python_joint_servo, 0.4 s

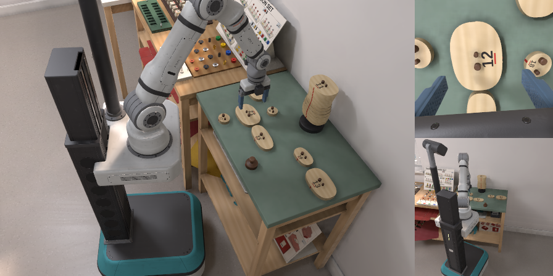R joints -26 30 118 -1 32 -82, 473 204 87, 1 0 -100, 95 32 1, 98. Torso joints 486. Base. Camera 183 -897 1156, 6 65 -76, 100 -8 1
arm.servo_j([-0.461, 0.522, 2.065, -0.009, 0.550, -1.427])
arm.gripper.move(0.098)
torso.move(0.486)
base.move(0.000, 0.000, 0.000)

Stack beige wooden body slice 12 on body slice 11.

arm.servo_j([-0.478, 0.570, 2.101, -0.007, 0.465, -1.412])
